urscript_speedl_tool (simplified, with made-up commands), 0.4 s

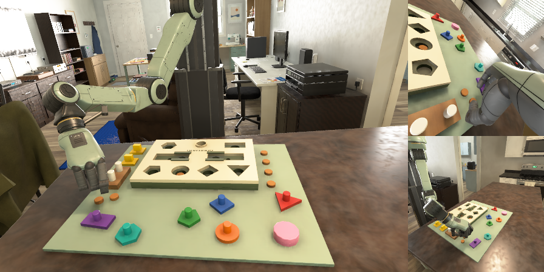R -300 376 537, 2 100 -1, 55 -3 -83, 24, tips 22 26 128, 22 86 131, 8 52 90, -13 49 80. Base. Camera 426, -3 41 91, 100 7 0

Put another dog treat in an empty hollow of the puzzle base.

speedl(in_tool([-0.034, 0.002, 0.063, 0.00, 0.01, -0.06]), a=5)
rq_move(202)
set_thumb([0.000, 0.000, 0.000])
set_index([0.000, 0.000, 0.000])
set_middle([0.000, 0.000, 0.000])
set_ring([0.000, 0.000, 0.000])
set_base([0.000, 0.000, 0.000])
